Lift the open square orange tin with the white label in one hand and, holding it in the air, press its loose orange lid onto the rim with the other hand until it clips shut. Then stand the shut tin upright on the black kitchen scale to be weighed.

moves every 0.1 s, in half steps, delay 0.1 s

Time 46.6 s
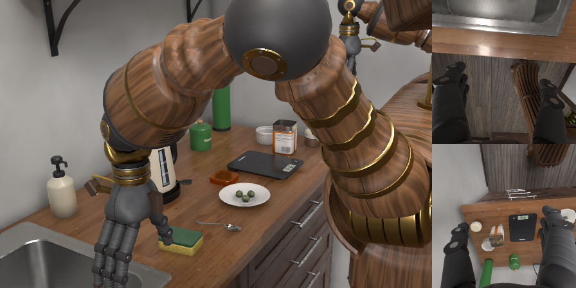C521 R597589612500600500448500414126t500425645i523574647m500574647r477574647e667564577 L465615419500600500552500586126t500576645i523426647m500426647r477426647e514515362

hold
R500494500e500494500 L500494500
R500482500e500482500 L500482500e500482500
R500466500e500464500 L502466499e500468500
R502452499e502444496 L502454499e502458499
R502444499e503426490 L502446499e506454501
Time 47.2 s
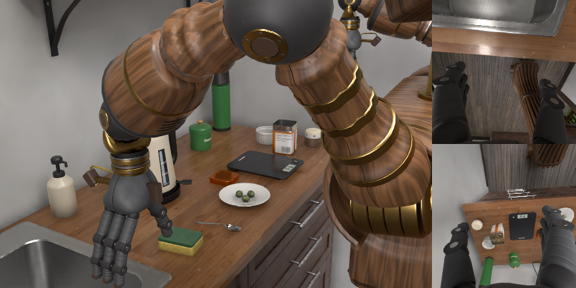C521 R597580612500600500448500414126t500425645i523574647m500574647r477574647e668556576 L465606419500600500552500585126t500576645i523426647m500426647r477426647e515508362

R500450500e503438493 L500450500e503456500
R499458498e500458500 L500456500e500458500
R500462500e500466503 L500460500e499460498
R500466500e499474506 L500466500e497462500
R500476500e495498511 L500476500e493468500
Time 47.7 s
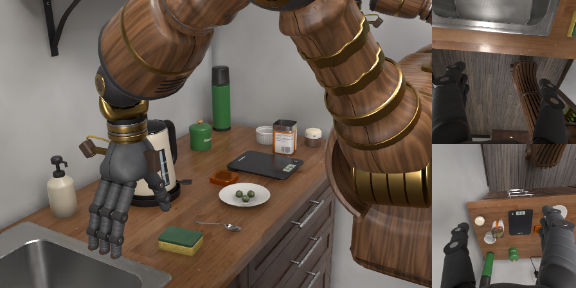C521 R597569612500600500448500414126t500425645i523574647m500574647r477574647e668543576 L465595419500600500552500585126t500576645i523426647m500426647r477426647e515497362

hold
hold
hold
hold
hold
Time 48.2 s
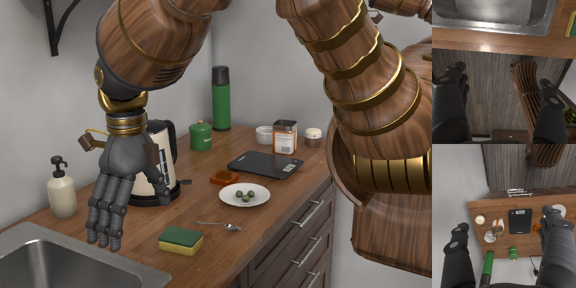C521 R597569612500600500448500414126t500425645i523574647m500574647r477574647e667545577 L465595419500600500552500585126t500576645i523426647m500426647r477426647e514495362

Ri500501499r500501499
Ri500508497r500508497
Ri500517492r500517492 L500500500
Ri500524486r500524486
Ri500519487r500519487
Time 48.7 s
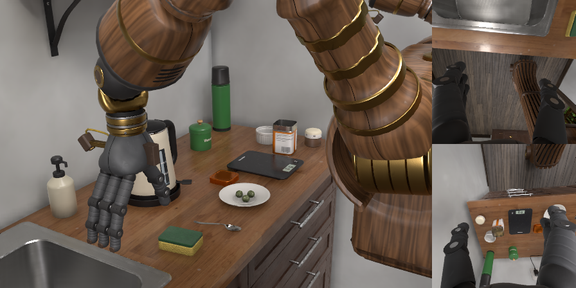C521 R597569612500600500448500414126t500425645i523593637m500574647r477593637e667545577 L465595419500600500552500585126t500576645i523426647m500426647r477426647e514495362

Ri500513490r500513490
Ri500507494r500507494
hold
hold
R487500499497498507500 L491504501508504501500
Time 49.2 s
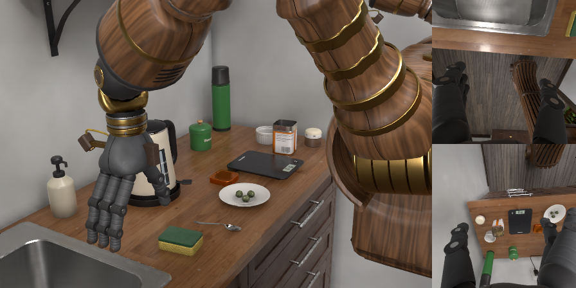C521 R597569612500600500448500414126t500424645i523602629m500574647r477602629e667545577 L465595419500600500552500585126t500576645i523426647m500426647r477426647e514495362

R470504499494498516500t500504500m500496500 L482512503517510503500t500496500i500504500m500504500r500504500
R444504498492496530500t500512500m500488500 L472524505529518506500t500488500i500512500m500512500r500512500
R423502496487496541500 L461532511537522510500t500488500i500512500m500512500r500512500
R420496498485498545500t500510499m500490499 L460536516539522514500t500490500i500511500m500511500r500511500
R422490501487500544500t500508499m500496499 L462536522540520515500t500493500i500504500m500504500r500504500
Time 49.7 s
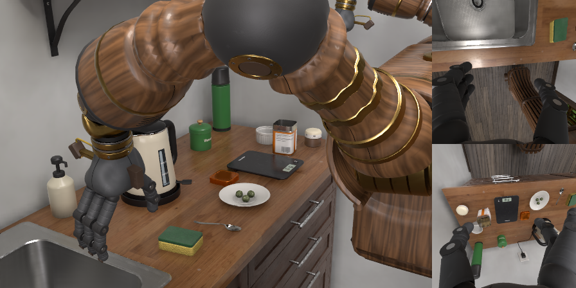C521 R581569611471595490454477414107t500436645i523603629m500561647r477603629e666547578 L457602422495596528566482573107t500564645i523439647m500439647r477439647e509517341

R426488503487500544500t500507500m500496500 L465534527539518517500i500504500m500504500r500504500
R427482505486502546500t500501501 L468536530537516518500t500501501i500502500m500502500r500502500
R423476509484504550500t500503501i500497503m500485501r500497503e488548514 L470538534537514520500t500505500i500500499m500500499r500500499
R420470513482506550500t500500499i500500501m500497500r500500501e492526506 L471536538537512520500t500498499i500501500m500501500r500501500
R432468514482510547500t500503499e485536510 L473536541535510522500t500491500i500504500m500504500r500504500e507654490
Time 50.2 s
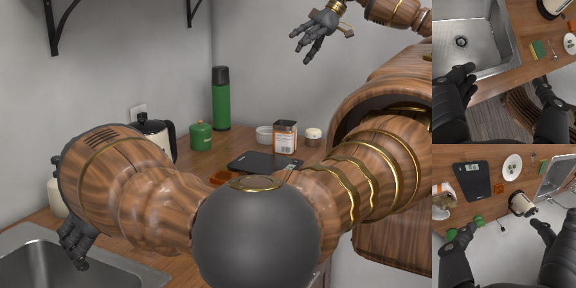C521 R559563613433572479468448421091t500441646i523602630m500550647r477602630e664554580 L448611432487578562580471553103t500563646i523442646m500442646r477442646e507558328

R441468517484510543500i500501499r500501499e489536508 L475534545532506521500t500497499i500501500m500501500r500501500e512658503
R445468520483510542500e492532506 L479532550532504521500t500496500i500503500m500503500r500503500
R450464526480514541500e495512503 L481532553531502522500t500501499i500499500m500499500r500499500
R454464535479516542500e498512501 L485534558531500522500
R457462540478520545500e491524504 L485532562530498521500
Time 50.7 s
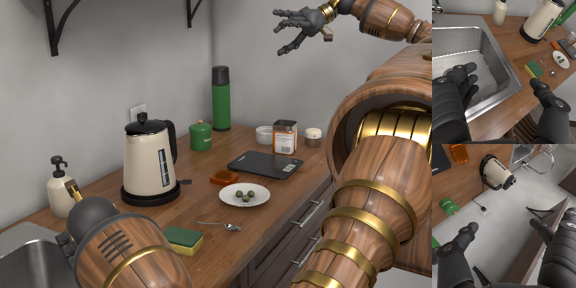C521 R544553619409536479485425435094t500443645i523601630m500555647r477601630e662561582 L442620446476552582587475541096t500558645i523444647m500444647r477444647e513600334

R463464544477522543500e492532503 L490528569528496522500
R473468549475522540500e492532503 L493526576527494520500
R480470554475522537500 L495524580527492520500
R484474560473526539500 L500522583524490520500
R491476570467530540500 L504518588520488518500
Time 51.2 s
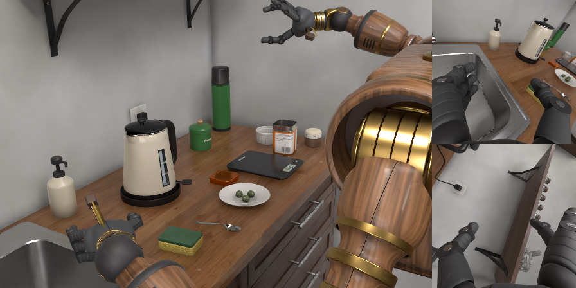C521 R536544633400496497505410456094t500443645i523601630m500555647r477601630e658572583 L439627467464524590589482541097t500559645i523443647m500443647r477443647e524634361

R499482577466534539500 L509514592519488516500
R505490580464534536500 L515510597518488514500
R513498584461536535500 L518506600517488513500
R524514596453542534500 L521502595513488511500
R531534606443546533500 L522496585509490509500
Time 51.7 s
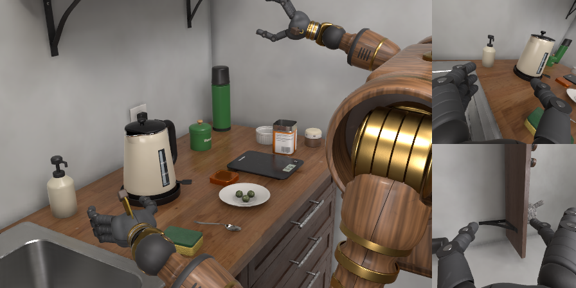C521 R541543661415469543530405491094t500443645i523601630m500555647r477601630e654582583 L444629496450503587586487550097t500559645i523443647m500443647r477443647e541650398

R536554602438546530500 L519494565506492505500
R536570592436546524500 L512494541505496504500
R535586573433542516500 L506498518
R531600557429536511500 L502500503500500500500
R527608535427532505500
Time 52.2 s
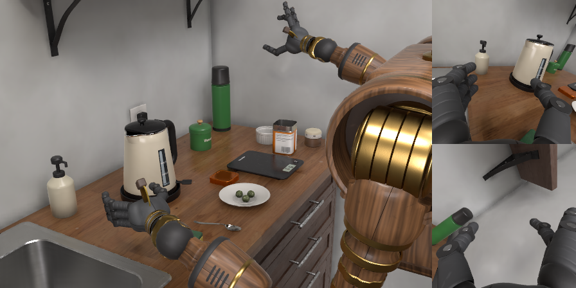C521 R550564682441494581549418529094t500443645i523601630m500555647r477601630e647593582 L446628504448500585585488552097t500559645i523443647m500443647r477443647e547650411

R524614517426528499500
R520618498427520493500
R518618477426514489500
R517610458426510486500
R518602443428506485500
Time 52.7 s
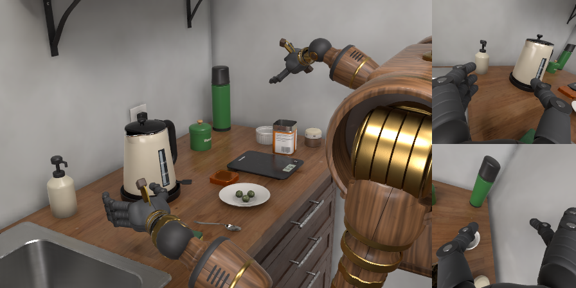C521 R556601677459559570553453571094t500443645i523601631m500555647r477601631e639597582 L446628504448500585585488552097t500559645i523443647m500443647r477443647e547650411

R520592432430500484500
R523580425431496483500i500502498
R522564420437492484500
R521550423445490485500
R518530443460492489500
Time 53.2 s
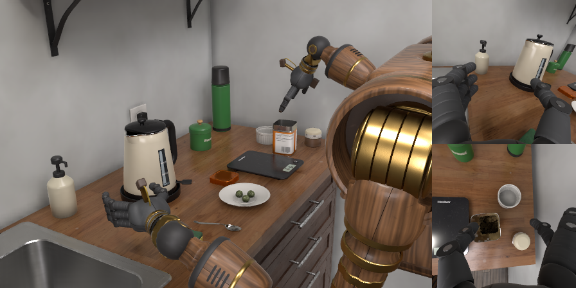C521 R561619658466590527545491589093t500443645i523601631m500555647r477601631e634598583 L446628504448500585585488552097t500559645i523443647m500443647r477443647e547650411

R513516464474494491500 L500498500
R506508481487496495500
hold
hold
hold
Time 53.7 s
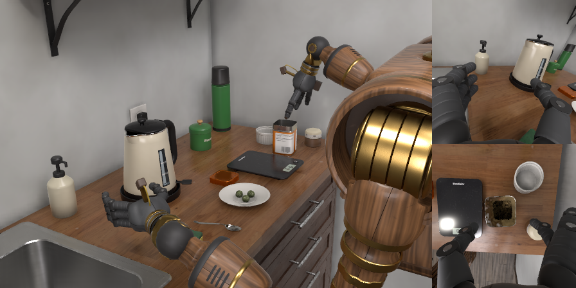C521 R563621652469594514542500591093t500443645i523601631m500555647r477601631e632598583 L446628504448500585585488552097t500559645i523443647m500443647r477443647e547650411

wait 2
R497506500500502500500
R492516499
R486530498500502500500
R480540500
R481544501
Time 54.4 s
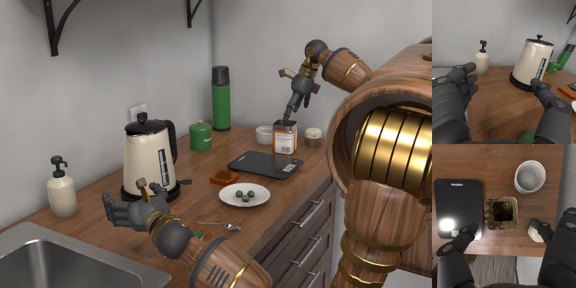C521 R560626652469594515543500590093t500443645i523601631m500555647r477601631e630601582 L446628504448500585585488552097t500559645i523443647m500443647r477443647e547650411

R483540504500502500500
R491530504
R494518502t500504500i500502498m500496500
R497510500t500512500m500488500
R498504501m500488500
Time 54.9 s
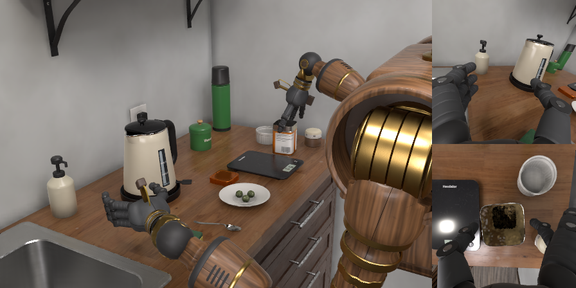C521 R557635653470594515544500590086t500447645i523601631m500551647r477601631e626604580 L446628504448500585585488552097t500559645i523443647m500443647r477443647e547650411

Rt500509500m500488500
R500498500t500506500m500495500
Rt500494500i500502498m500499500
Rt500503500i500500499m500485498r500499500
Rt500514499i500498502m500471494r500497503
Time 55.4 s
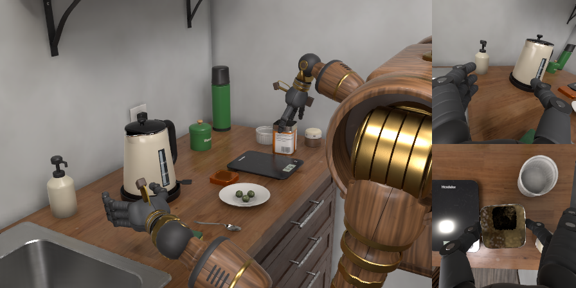C521 R557635653470594515544500590073t500452645i523600631m500542647r477601631e626604580 L446628504448500585585488552097t500559645i523443647m500443647r477443647e547650411

Rt500523498i500495504m500463490r500494505
Ri500494504m500468492r500494505
Rt500526497i500494504m500467491r500494505
Rt500523497i500493504m500470492r500494504
Rt500521497i500493504m500471493
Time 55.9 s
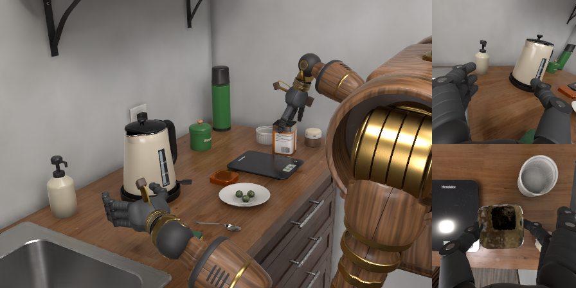C521 R557635653470594515544500590067t500452645i523591638m500537646r477591638e626604580 L446628504448500585585488552097t500559645i523443647m500443647r477443647e547650411

R502498499t500520498i500493504m500472494r500497502
Rt500519498i500493504m500473494r500495503
Rt500518498i500493504m500474494
Ri500494503r500497502
Rt500517499m500475495r500497501
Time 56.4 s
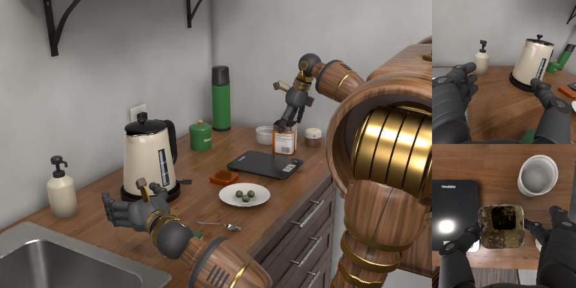C521 R557635653470594515544500590067t500453645i523581644m500538646r477586642e626604580 L446628504448500585585488552097t500559645i523443647m500443647r477443647e547650411

Ri500497501r500498501
R500494500
R500486500r500497501
R500478497502496503500
R500470493503490508500
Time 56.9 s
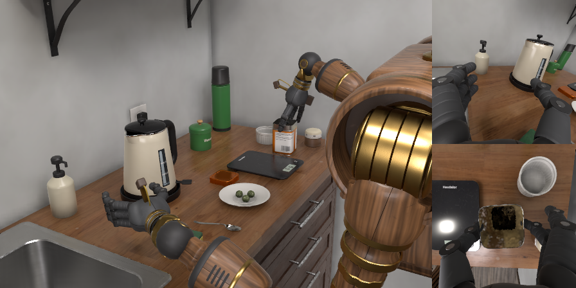C521 R557633653469594515543500590068t500453645i523577645m500538647r477581644e627604581 L446628504448500585585488552097t500559645i523443647m500443647r477443647e547650411

R494468482505484514500r500497501
R484468467508478521500t500521498m500470493
R466470446509474526500t500526496m500463489
R446472421506472525500t500527496m500461488
R429478401503472518500t500527495m500461487
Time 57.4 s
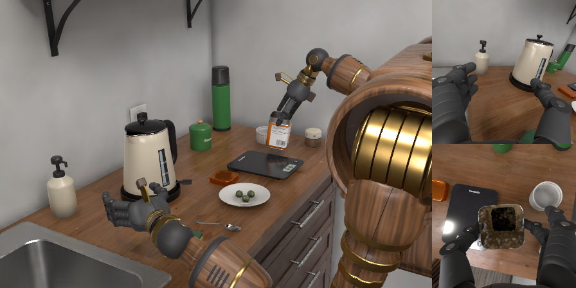C521 R549625641449585512523500597067t500453645i523577645m500538647r477578645e640601580 L446628504448500585585488552097t500559645i523443647m500443647r477443647e547650411

R418480392502474506500
R412480393503476498500
R414476400503476493500
R417474404499478491500
R419474408496482491500
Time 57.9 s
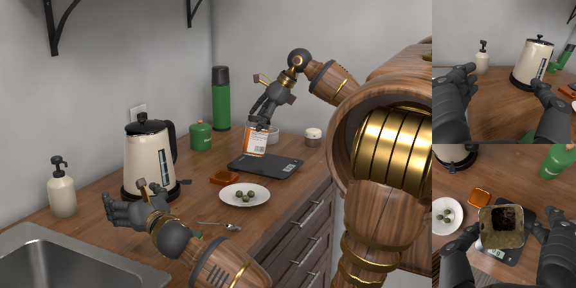C521 R526619613449586502501498600067t500453645i523577645m500538646r477578645e619614574 L446628504448500585585488552097t500559645i523443647m500443647r477443647e547650411

R421478406494484492500
R424486404490484493500
R426494403485484496500
R430500402486484500500
R434498404490482507500
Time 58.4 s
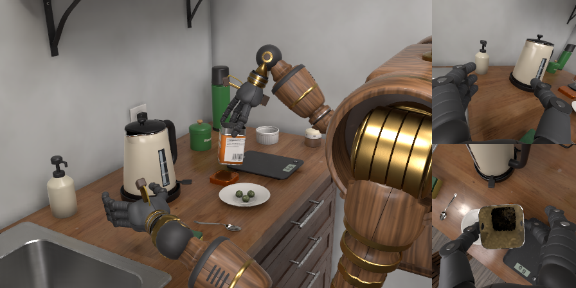C521 R503617583453587484484509598067t500453645i523577645m500538646r477578645e588621560 L446628504448500585585488552097t500559645i523443647m500443647r477443647e547650411

R437490405494482512500
R438474407500480517500
R438456409505480521500
R437442415507482520500
R434434422508482519500
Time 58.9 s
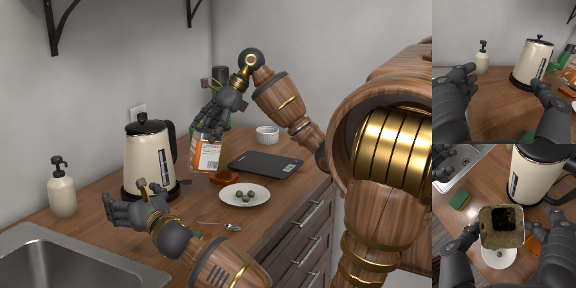C521 R485606559444579477465502594067t500453645i523577645m500538646r477578645e571623543 L446628504448500585585488552097t500559645i523443647m500443647r477443647e547650411

R428432431509484516500
R420434436508488511500
R407444439507490503500
R394456438507490495500
R393474439505492489500
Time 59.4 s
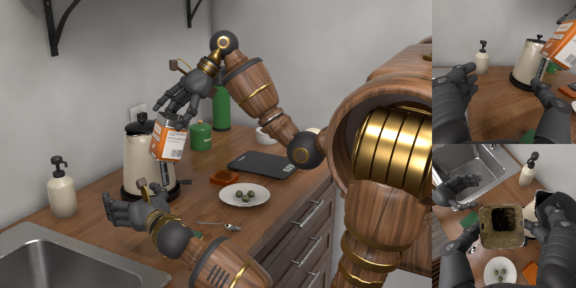C521 R463592543443578476455495589067t500453645i523577645m500538647r477578645e549607528 L446628504448500585585488552097t500559645i523443647m500443647r477443647e547650411

R402494445504494485500
R415508453504494482500
R432520460506496481500
R446528465507498483500
R456532465506498484500
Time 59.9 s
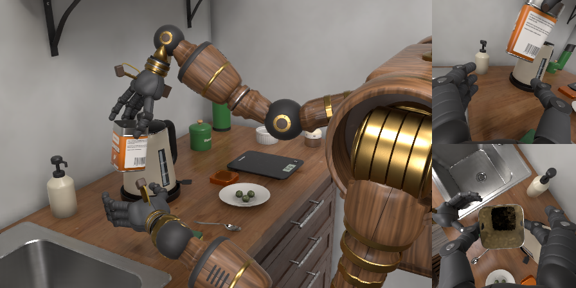C521 R440596529460589478449499586067t500453645i523577645m500538647r477578645e537584520 L446628504448500585585488552097t500559645i523443647m500443647r477443647e547650411

R467536467506498484500
R476538473506498484500
R487530482506498488500
R497516490504500492500
R500506497
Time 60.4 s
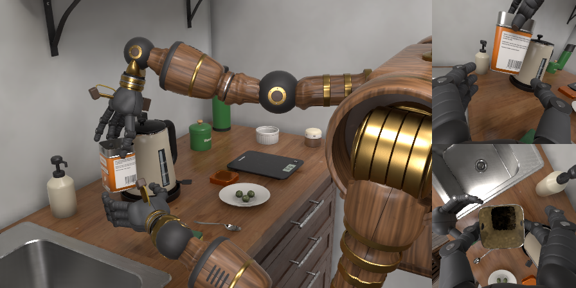C521 R435604523472594481447501585067t500453645i523577645m500538647r477578645e534569517 L446628504448500585585488552097t500559645i523443647m500443647r477443647e547650411

hold
R501498502
hold
hold
L498498504499498498500
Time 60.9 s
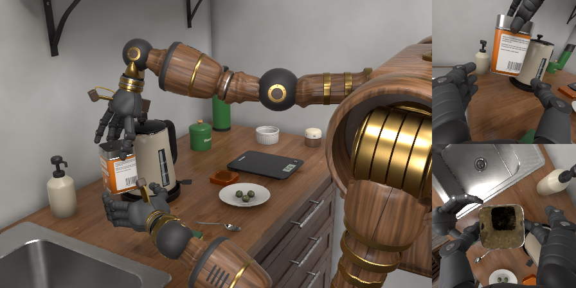C521 R435604523472594481448501585067t500453645i523577645m500538647r477578645e534569517 L446628504448500585585488552097t500559645i523443647m500443647r477443647e547650411

L494496512496498498500
L487496526495498496500
L480496537493496497500
L476496542
L476498542496498498500
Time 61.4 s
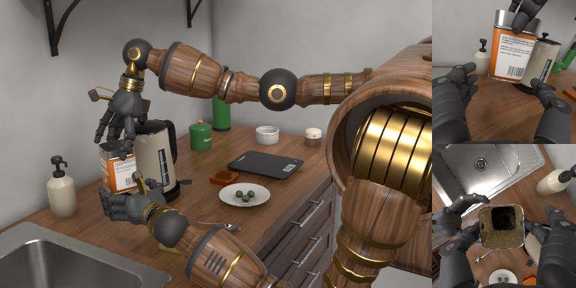C521 R435604523472594481448501585067t500453645i523577645m500538647r477578645e534569517 L441627511446505584583489554097t500559645i523443647m500443647r477443647e544648420

L478500538
L479500532
L485500523
L490500514t500495500i500504500m500504500r500504500
L496500508t500487500i500512500m500512500r500512500
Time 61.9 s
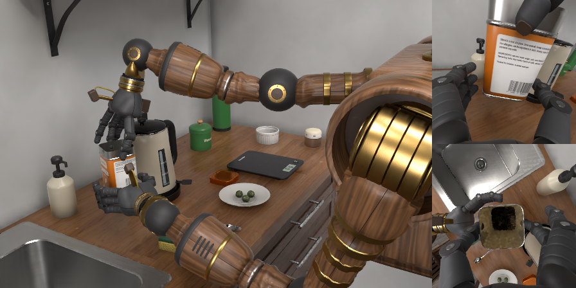C521 R435604523472594481448501585067t500453645i523577645m500538647r477578645e534569517 L436628519445506584583488555093t500557645i523445647m500445647r477445647e539645427

Li500512500m500512500r500512500
Li500512500m500512500r500512500
Lt500495500i500512500m500512500r500512500
Lt500496500i500512500m500512500r500512500
Lt500507500i500512500m500499500r500512500
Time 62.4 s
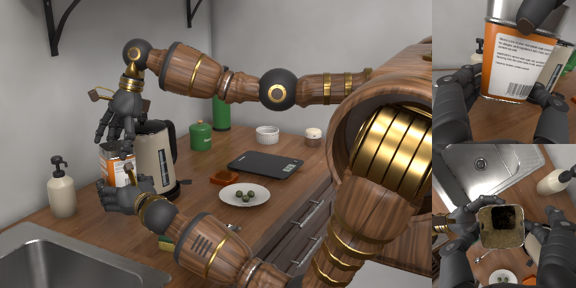C521 R435604523472594481448501585067t500453645i523577645m500538646r477578645e534569517 L436628520445506584583488555071t500548645i523462647m500459647r477463647e539645427

Li500499500r500512500
Lr500512500
Lt500492500i500503499m500503499r500501499
Lt500480499i500509499m500509499r500502499
Lt500471497i500515498m500514499r500505498
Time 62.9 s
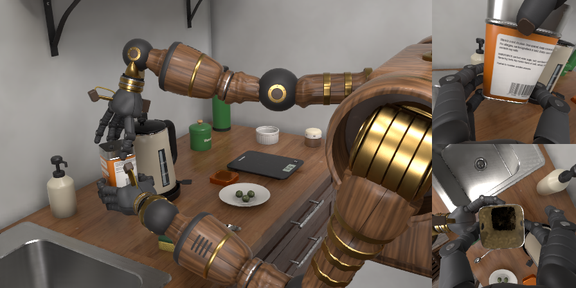C521 R435604523472594481448501585067t500453645i523577645m500538647r477578645e534569517 L436628520445506584583488555070t500548645i523463647m500460646r477474646e539645427

Lt500471495i500516497m500515498r500509497
Lt500472495i500517497m500516498r500508498
Li500518497r500505499
Lt500473495i500519497m500517498
hold
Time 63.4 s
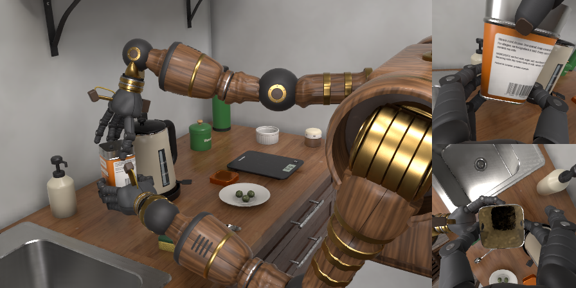C521 R435604523472594481448501585067t500453645i523577645m500538647r477578645e534569517 L436628520445506583583489555068t500545645i523462647m500459646r477483644e539645427

hold
hold
hold
hold
Rt500523497m500466490
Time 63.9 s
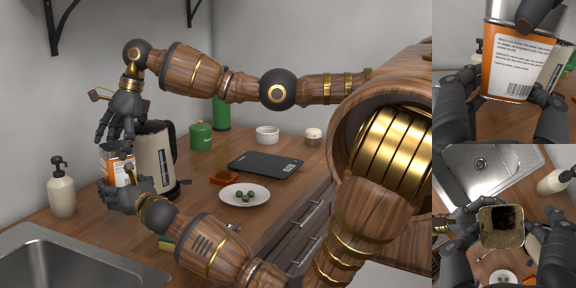C521 R435604523472594481448501585067t500453645i523577645m500538647r477578645e534569517 L436628520445506583583489555068t500545645i523462647m500459646r477483644e539645427

Rt500510500m500485498
Rt500499500m500501500 L500498500
R503494500t500498500m500502500
R504488502t500497500m500503500
R507478503t500496500m500503500
R512464506t500487501i500510495m500517500r500510495
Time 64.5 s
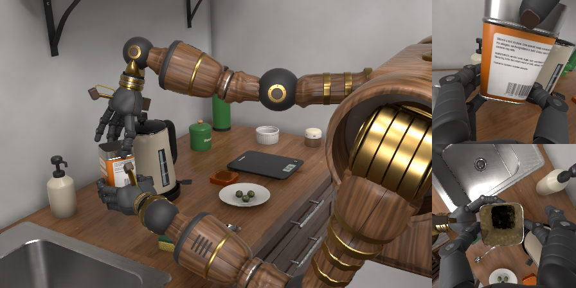C521 R436602523472594481448501585074t500450645i523577645m500542647r477578645e534569517 L436628520445506584583489555068t500545644i523462647m500459647r477483644e539645427

R515452511t500487500i500517491m500516500r500517491
R522446521502498499500t500491500i500516490r500516490
R530446535502494499500t500501499i500517488m500502499r500516488
R539456558500490500500t500502499
R545470581498488501500
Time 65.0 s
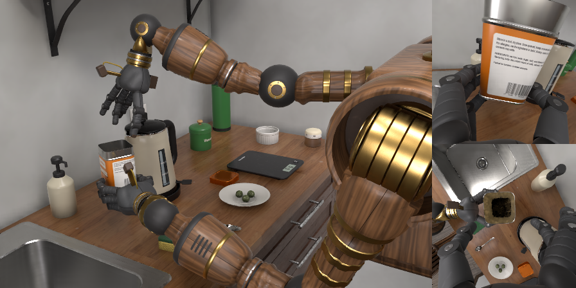C521 R444588534472594480443501582096t500441645i523602630m500555646r477599632e535568523 L436628519445506584583488555068t500545644i523462647m500459647r477483644e539645427

R551486599500486503500m500497500
R556496610502486503500t500504501i500499501m500492501r500502498
R561502609503488505500t500502500i500501499m500501500r500504497
R556504600503488508500i500501499
R549514596503490508500i500501499m500504500r500503497
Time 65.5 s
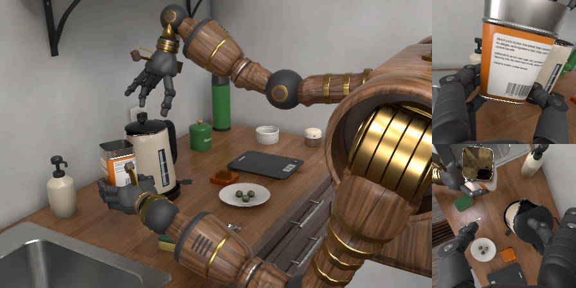C521 R458588561470593479435496576092t500444645i523602630m500553647r477602630e542575539 L437628520446506584583488555068t500545644i523462647m500459647r477483644e539645427

R547522597503490508500r500501499
R552532600500490507500
R562538601498490504500
R571544597497490500500 L506496501
R573554588498490497500i500502498 L505496504
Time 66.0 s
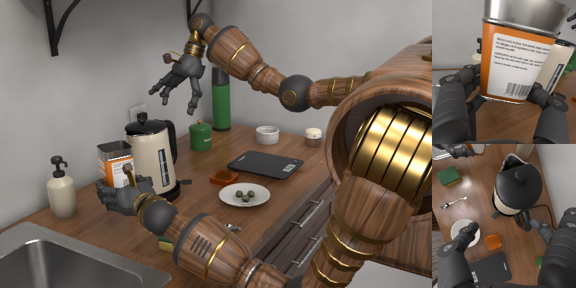C521 R473597588468592475428493569094t500444645i523601630m500555647r477603629e553581556 L436628519445506583583488555068t500545644i523462647m500459647r477483644e539645427

R566568571495490493500
R558578554494492492500
R555582539495490493500
R556588527498488497500
R556596514499488498500 L502498499
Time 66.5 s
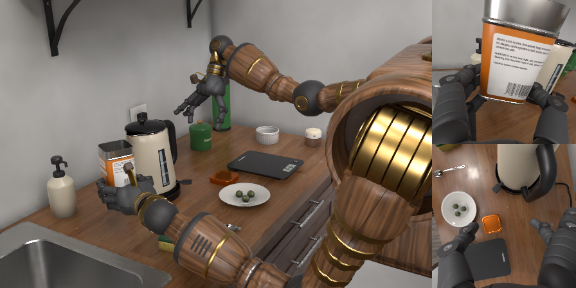C521 R491621602476592468420500560093t500444645i523601631m500555647r477603629e564590564 L436628520446506584583488555068t500545644i523462647m500459647r477483644e539645427

R555602505498488501500
R550596498498488501500
R547582494500488500500
R534556493500492500500
R520530493500496500500
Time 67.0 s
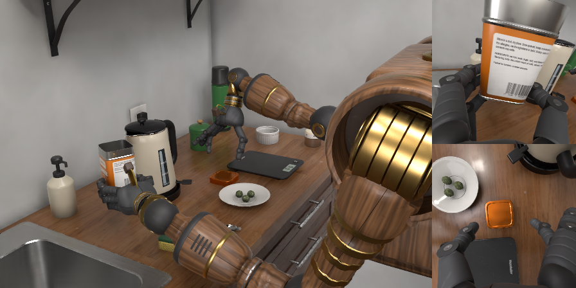C521 R503642602479591466415500553093t500444645i523601631m500555647r477603629e576607563 L436628520445506584583488555068t500545644i523462647m500459647r477483644e539645427

R509512499
hold
L502498499
hold
hold
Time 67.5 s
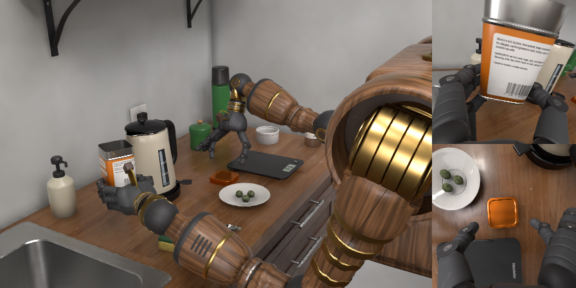C521 R504644601479592466415500552093t500444645i523601631m500555647r477603629e577608563 L436628520445506584583488555068t500545644i523462647m500459647r477483644e539645427

hold
hold
hold
R502498499
hold
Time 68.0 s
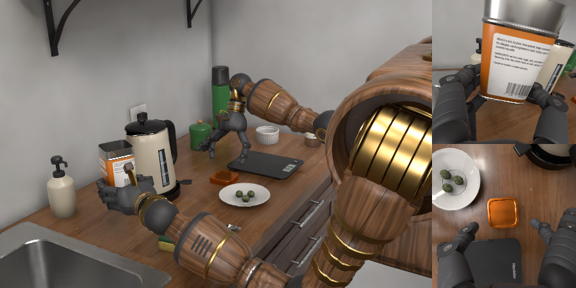C521 R504644601479592466415500552093t500444645i523601631m500555647r477603629e577608563 L436628520445506584583488555068t500545644i523462647m500459647r477483644e539645427

hold
R500500500
hold
hold
R500506497
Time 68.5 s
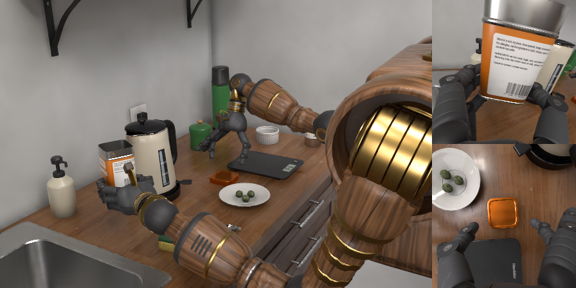C521 R504644601479592466415500552093t500444645i523601631m500555647r477603629e576608563 L436628520445506584583488555068t500545644i523462647m500459647r477483644e539645427

R498516494
R497530490
R495542486
R494548485
R493544483
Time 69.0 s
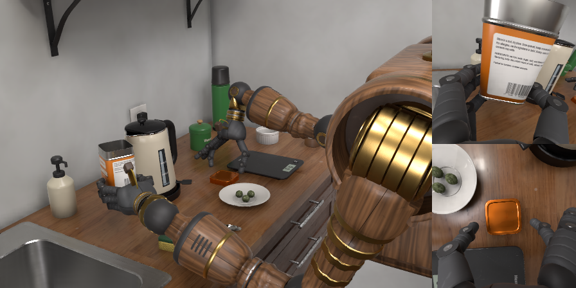C521 R503653599479592466415500552093t500444645i523601631m500555647r477603629e577612561 L436628520445506584583488555068t500545644i523462647m500459647r477483644e539645427

R492532486
R496520491t500504500i500502498m500496500
R498508497t500512500m500489500
R500506497m500488500
Rm500489500 L500500500
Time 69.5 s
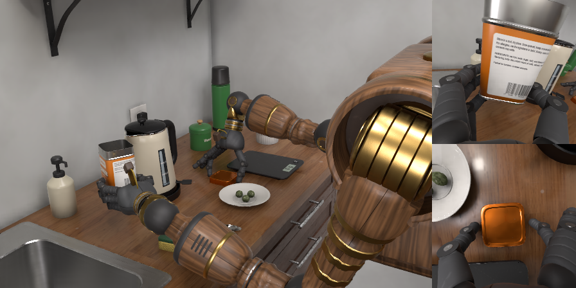C521 R501658596479592466415500552080t500450645i523600631m500548646r477603629e576613559 L436628520445506584583488555068t500545644i523462647m500459647r477483644e539645427

Ri500501499m500487500r500498502
Rt500517499i500498502m500473497r500494505
Rt500525497i500495504m500461492
Rt500525497i500493505r500494505
Rt500529496i500493505m500460491r500494505
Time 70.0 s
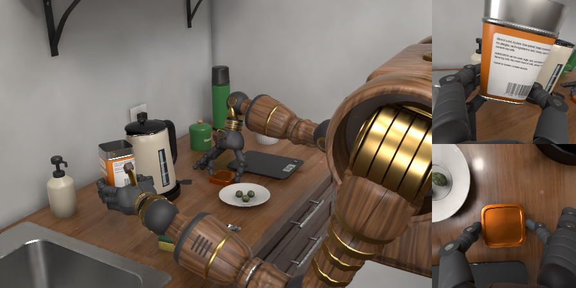C521 R501658597479592466415500552075t500452645i523595635m500545646r477597634e576614559 L436628520445506584583488555068t500545644i523462647m500459647r477483644e539645427

Rt500528496i500493505m500461491r500494505
Rt500525497i500493504m500463492r500493505
Rt500523498i500493504m500466494
R502500499t500522498i500494503m500468494
R502488499t500521498i500494503m500469495r500497502
